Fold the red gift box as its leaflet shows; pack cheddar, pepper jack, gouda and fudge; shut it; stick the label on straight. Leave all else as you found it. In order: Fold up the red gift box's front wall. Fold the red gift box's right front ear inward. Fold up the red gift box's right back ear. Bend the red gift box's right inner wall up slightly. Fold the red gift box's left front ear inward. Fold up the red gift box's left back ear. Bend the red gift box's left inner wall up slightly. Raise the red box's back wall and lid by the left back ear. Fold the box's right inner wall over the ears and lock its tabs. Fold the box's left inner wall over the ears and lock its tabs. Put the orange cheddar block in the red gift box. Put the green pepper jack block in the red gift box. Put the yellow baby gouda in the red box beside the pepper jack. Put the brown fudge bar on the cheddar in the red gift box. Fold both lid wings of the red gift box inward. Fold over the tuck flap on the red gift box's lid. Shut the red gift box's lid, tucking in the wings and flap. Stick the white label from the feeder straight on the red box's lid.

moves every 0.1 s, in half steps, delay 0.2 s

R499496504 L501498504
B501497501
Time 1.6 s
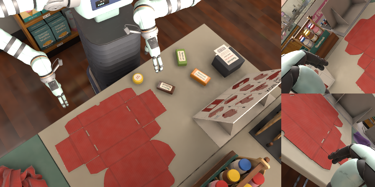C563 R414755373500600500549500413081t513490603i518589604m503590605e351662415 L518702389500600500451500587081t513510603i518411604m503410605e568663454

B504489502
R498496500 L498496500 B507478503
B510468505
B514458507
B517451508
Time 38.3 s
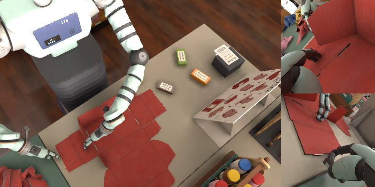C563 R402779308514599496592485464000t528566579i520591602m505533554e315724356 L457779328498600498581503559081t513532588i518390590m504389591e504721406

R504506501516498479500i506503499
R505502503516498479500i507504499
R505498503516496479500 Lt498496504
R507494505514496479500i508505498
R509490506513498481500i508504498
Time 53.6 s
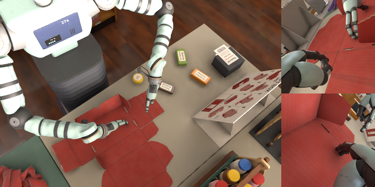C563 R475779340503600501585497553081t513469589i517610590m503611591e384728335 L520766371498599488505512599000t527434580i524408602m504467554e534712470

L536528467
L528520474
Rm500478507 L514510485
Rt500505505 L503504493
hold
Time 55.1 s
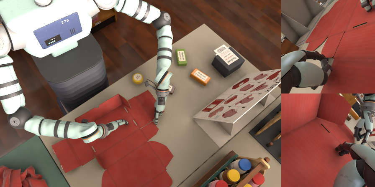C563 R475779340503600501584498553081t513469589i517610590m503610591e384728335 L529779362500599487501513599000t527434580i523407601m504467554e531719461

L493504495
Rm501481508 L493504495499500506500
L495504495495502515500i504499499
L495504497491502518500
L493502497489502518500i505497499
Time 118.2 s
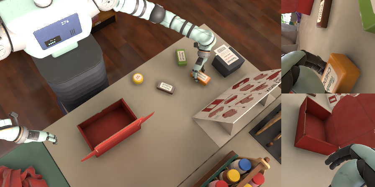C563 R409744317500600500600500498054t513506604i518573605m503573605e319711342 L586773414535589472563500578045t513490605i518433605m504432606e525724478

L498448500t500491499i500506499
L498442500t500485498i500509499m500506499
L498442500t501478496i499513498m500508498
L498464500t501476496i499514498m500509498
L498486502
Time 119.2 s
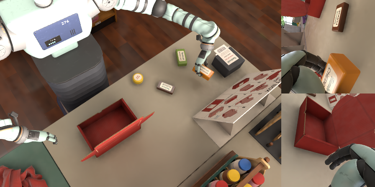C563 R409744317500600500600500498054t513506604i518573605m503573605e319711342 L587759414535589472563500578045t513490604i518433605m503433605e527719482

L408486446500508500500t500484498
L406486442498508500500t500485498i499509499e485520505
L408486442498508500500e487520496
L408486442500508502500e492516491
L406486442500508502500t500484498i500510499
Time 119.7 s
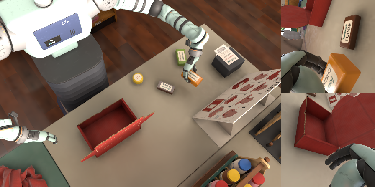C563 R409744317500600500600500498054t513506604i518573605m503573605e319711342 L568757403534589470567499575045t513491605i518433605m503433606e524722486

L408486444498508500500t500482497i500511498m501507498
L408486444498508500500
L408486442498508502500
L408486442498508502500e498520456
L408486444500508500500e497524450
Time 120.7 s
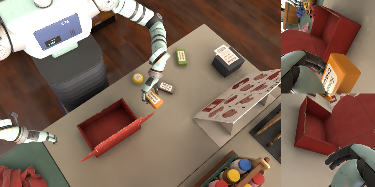C563 R409744317500600500600500498054t513506604i518573605m503573605e319711342 L518751370530589466576499565045t512491604i518434605m504433605e522731468

L410488446498508500500e477516423
L413494449498508500500e474516428
L422502454498506500500e470516437
L443524466498504500500e466520460
L464546482500504500500e465526488
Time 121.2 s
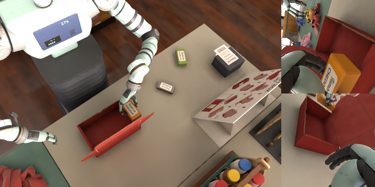C563 R409744317500600500600500498054t513506604i518573605m503573605e319711342 L493749354527589464580500560045t512491604i518434605m504433605e517736447

L485560495t502481498
L496564501
L501550504
R500496502 L501532504
L501526504t501480497i500512499
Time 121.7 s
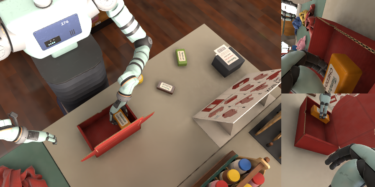C563 R409744317500600500600500498054t513506604i518573605m503573605e319711342 L484763348527589464582499558045t513491605i518434605m504433605e509742444

L501528504t501479497m500507499
L501522504i500512498
L500514502
hold
Lt501481497i499511498
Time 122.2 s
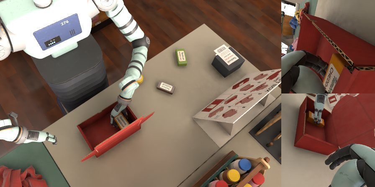C563 R409744317500600500600500498054t513506604i518573605m503573605e319711342 L484771348527589463582500558045t513491605i518433606m504433605e506744446

hold
hold
Lt501485498i500508499m500505499
L502500502t500495500i500503500m500502500
L503490504t500501500i500499500m500499500
L501472504t500501500i500498500m500498500e503496495
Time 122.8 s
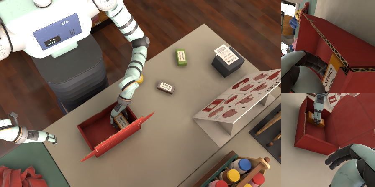C563 R409744317500600500600500498054t513506604i518573605m503573605e319711342 L484772348527589463582500558045t512491604i517434605m504434605e506744446

L496436501t500501500i500498500m500498500e511488484
L492408501500498502500t500502500i500498500m500497500e523478473
L500412508500494502500t500505500i500493500m500493500e525476479
L509428515498488502500t500510500i500488500m500488500
L523454526499478504500t500511500i500487500m500487500
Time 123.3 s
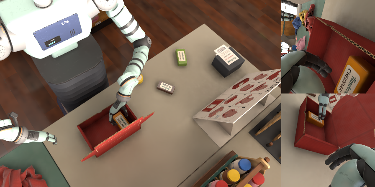C563 R409744317500600500600500498054t513506604i518573605m503573605e319711342 L483760349526589463581500558050t512493604i517431605m504431605e509741443

L536478538499470506500t500508500
L541488543500466508500
L543492545500466508500
L543494547501466508500e496510545
L543494547501464506500
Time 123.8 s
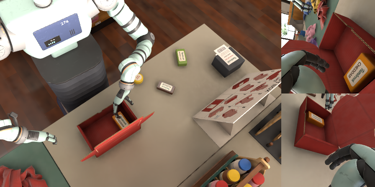C563 R409744317500600500600500498054t513506604i518573605m503573605e319711342 L490749356529590469566504575076t512505605i517417605m504417605e513740449

L543492545499464506500
L543492545499466506500
L543494545500464508500
L545494544501464506500
L545494544501464506500e488506533
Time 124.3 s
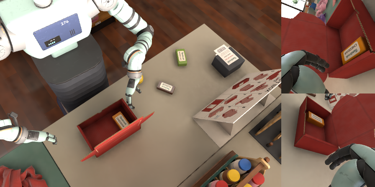C563 R409744317500600500600500498054t513506604i518573605m503573605e319711342 L502748369531593479537508592076t512505605i517417605m504416605e512741462

L543494545499464506500e484506532
L543494545499464506500e487504531
L543494545500466508500e491500528
L543494545501466508500e491500526
L543494545501464506500
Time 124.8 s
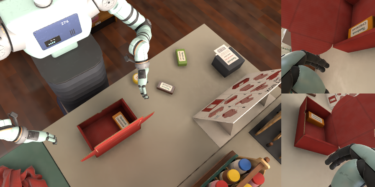C563 R409744317500600500600500498054t513506604i518573605m503573605e319711342 L515746381530595489503510599076t512505605i517417605m504416605e509742472

L543494545499464506500
L543494545499464506500
L545492544501464506500
L545494544501464508500
L543494545501466508500
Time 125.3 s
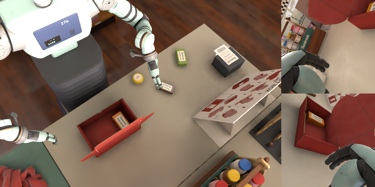C563 R409744317500600500600500498054t513506604i518573605m503573605e319711342 L527745394524597498469510594076t512505605i517417605m504416605e506742480

L543494547501466506500
L545492546499464506500
L545492544499464506500e496502501
L543494545501464506500
L543494547501464506500
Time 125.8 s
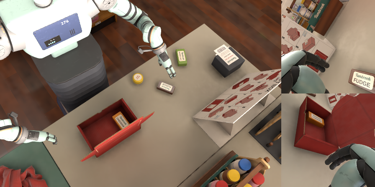C563 R409744317500600500600500498054t513506604i518573605m503573605e319711342 L539744406516599505438506579076t512505605i517417605m504416605e505741484

L545494546499464506500
L543496545499466504500
L543498547496466503500
L543500547494464503500
L543500547494464503500
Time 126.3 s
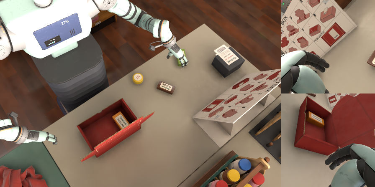C563 R409744317500600500600500498054t513506604i518573605m503573605e319711342 L551743419507599508415502553076t512505605i517417605m504416605e505741485

L543500545496464501500
L543500545496464501500
L541500545494464501500
L541498545494466501500
L538498542496470501500
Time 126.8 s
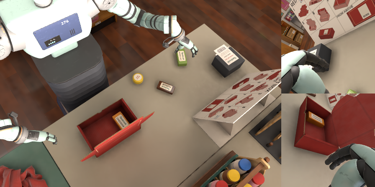C563 R409744317500600500600500498054t513506604i518573605m503573605e319711342 L563744431502600504402501521076t512505605i517417605m504416605e504741486

L528498531496476501500
L516498519498484500500
L506498509
hold
hold
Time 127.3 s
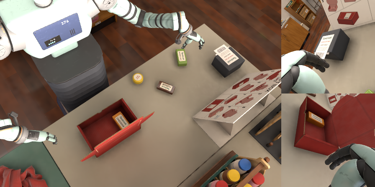C563 R409744317500600500600500498054t513506604i518573605m503573605e319711342 L572745441499600500400499496076t512505605i517417605m504416605e505741484

L500496502 B500499501
B497492506
B494481514
L490492500 B492475518
B493480514
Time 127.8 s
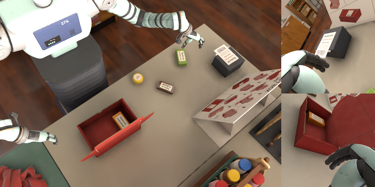C563 R409743317499600500600501499054t513506604i518573605m503573605e318711341 L571745443499600500400499494076t512505605i517417605m504416605e504741485

hold
hold
hold
hold
hold
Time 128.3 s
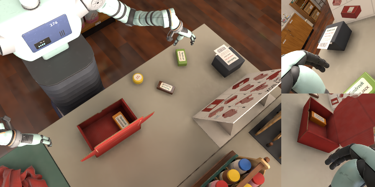C563 R405744314500600500600500502054t513506604i518573605m503573605e314711335 L563744446500600500400500491076t512505605i517417605m504416605e494741486

hold
hold
hold
hold
hold
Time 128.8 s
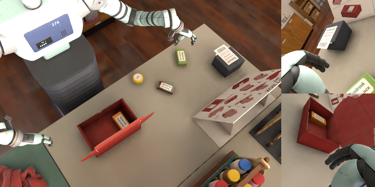C563 R405744314500600500600500502054t513506604i518573605m503573605e314711335 L562744446500600500400500491076t512505605i517417605m504416605e494741486

L500534502
L500568502
L500572502
L500560502
L500542502498500498500
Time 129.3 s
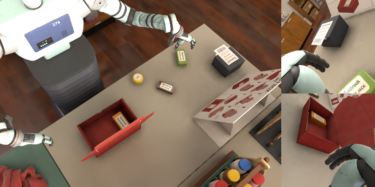C563 R405744315500600500600500502054t513506604i518573605m503573605e314711335 L564754446499600501400500491076t512505605i517417605m504416605e491742488

L498524502
L498510502
hold
hold
hold
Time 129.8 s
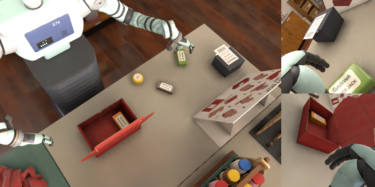C563 R405744315500600500600500502054t513506604i518573605m503573605e314711335 L564763446500600500400500491076t512505605i517417605m504416605e487743491

L498514498t500495500i501506500m500505500
L495530497500498500500t500489500i501512500m500511500
L496536499t500489500i500512500m500512500
L498534500t500490500i500512500m500512500
L498526500t500491500i500505500m500505500
L498518502t500497500i500499500m500505500
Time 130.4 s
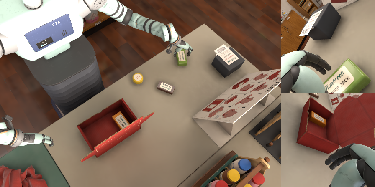C563 R405744315500600500600500502054t513506604i518573605m503573605e314711335 L563769445500600500400500490058t512497605i518427605m504425605e485744491

L498510502t500501500i500501500m500501500
Lt501486499i500512499m500506499
L500500500t502469493i499523496m500511498
Lt504458486i499528492m500515496
Lt504460487i499526493m500513496
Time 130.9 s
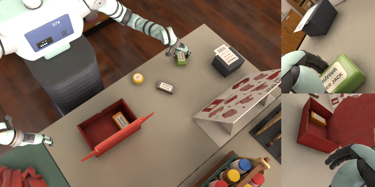C563 R405744315500600500600500502054t513506604i518573605m503573605e314711335 L563774445500600500400500490047t512492605i518432605m504432605e484744491

Lt504463488m500515496
Lt503469492i500522495m500512497
Lt502477495i500517497m500509498
Lt501484498i500512498m500507499
L498496502t501488499i500509499m500505500
L498486502t501491499i500507499
L498474502t501493499i500505499m500503499e509494502
L500460500m500503499
L500450500t500487499i500507499m500504499
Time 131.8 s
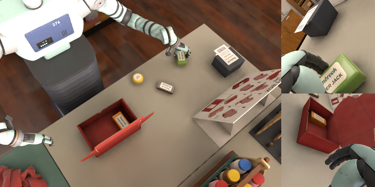C563 R405744315500600500600500502054t513506604i518573605m503573605e314711335 L563772445500600500400500490046t513492605i518434605m503433606e484744491

L498442500t500480498i500511499m500506499
L498444500t501474496i499515498m500508499
L500464502t501475496m500509498
L500484502t502477496
L498494502t501480497i500514498m500508498
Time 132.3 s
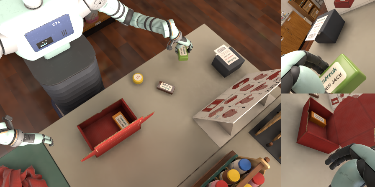C563 R405744315500600500600500502054t513506604i518573605m503573605e314711335 L563760445500600500400500490045t512491605i518434605m503433606e488743490

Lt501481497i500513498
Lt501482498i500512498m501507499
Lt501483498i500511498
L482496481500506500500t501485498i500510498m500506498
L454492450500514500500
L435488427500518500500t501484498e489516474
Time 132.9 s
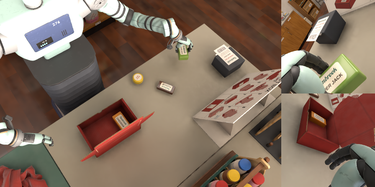C563 R405744315500600500600500502054t513506604i518573605m503573605e314711335 L563759445500600500400500490045t512491605i518434606m504433606e488743489

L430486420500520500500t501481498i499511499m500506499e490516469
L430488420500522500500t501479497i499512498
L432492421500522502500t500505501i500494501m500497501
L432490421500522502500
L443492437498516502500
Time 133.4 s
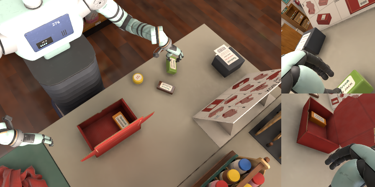C563 R405744314500600500600500502054t513506604i518573605m503573605e314711335 L547757426501600500400501507022t513476603i517444604m503439604e485747482

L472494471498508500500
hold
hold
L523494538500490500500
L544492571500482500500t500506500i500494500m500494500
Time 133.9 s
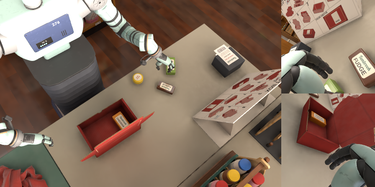C563 R405744314500600500600500502054t513506604i518573605m503573605e314711335 L536756413501600500402501519040t513487605i518435605m503434605e482750474

L547498577500480500500t500511500i500489500m500489500
L541506566500482500500t500516500i500484500m500484500e505488538
L527520546500488500500t500514500i500487500m500487500
L515532524500494500500
L506530511
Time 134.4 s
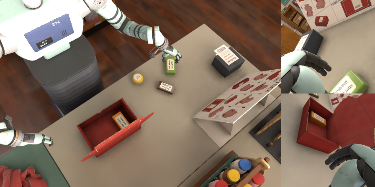C563 R405744315500600500600500502054t513506604i518573605m503573605e314711335 L546756428500600500400500505059t512496605i518425606m503425605e483748481

L499520504
L498510502
hold
hold
hold
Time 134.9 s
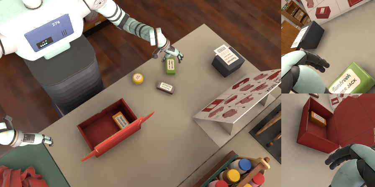C563 R405744314500600500600500502054t513506604i518573605m503573605e314711335 L548763432500600500400500502076t512505605i518417606m503417605e481747486

L498514498t500496500i500505500m500506500
L497530494500498500500t500490500i500511500m500511500
L497536496t500490500i500511500m500512500
L498534500t500491499i500510499m500512500
L498528502t500491499i500505500m500505500
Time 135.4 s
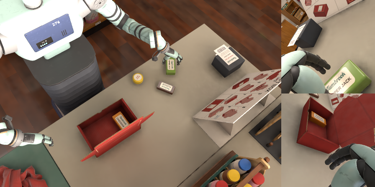C563 R405744315500600500600500502054t513506604i518573605m503573605e314711335 L548768431500600500400500501063t513499605i518424606m503424605e480748486

L500518502t500492500i500504500m501500500
L500510502t500496500i500504500m500498500
Lt501487499i500510499m500507499
L498500502t502471493i500521496m500512497
Lt504459486i499529492m500516496
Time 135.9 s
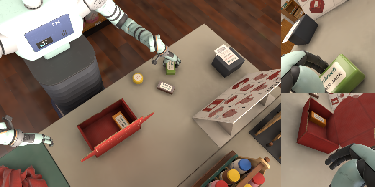C563 R405744315500600500600500502054t513506604i518573605m503573605e314711335 L548774431500600500400500501048t513491605i518431605m504430605e479748488

Lt503462488i499526494m500514497
Lt503465489m500514497
L500500502t502471493i500521496m501512498
Lt501478495i500516497m501510498
Lt501484497i500512498m500507499
L498496502t500488498i500509499m500506499
L498486502t500491499i500507499m500504499
L500476502t500493500i500506500m500504500
L500462500t500490500i500507500e511498494
L498450500t501484498i500510499m500505499
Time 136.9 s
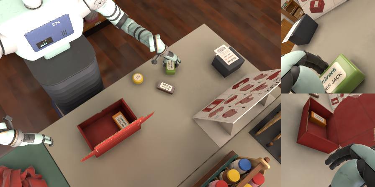C563 R405744314500600500600500502054t513506604i518573605m503573605e314711335 L548773431500600500400500501045t513490604i518433605m503432605e479748488

L498442500t502476496i499514498m500508499
L500442502t502475495i499515497m500508498
L500462502
Lt501479496i500514497
Lt501481497i500513498m500507498
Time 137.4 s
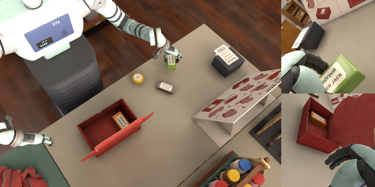C563 R405744315500600500600500502054t513506604i518573605m503573605e314711335 L548760431500600500400500502045t513490605i517433605m503433606e482748484

Lt501482498i500512499
L495496495t501484498i500510499m500505499
L471488465500508500500t501485498
L443482433500518500500i500509498e493512465
L432478421500522500500e493514454
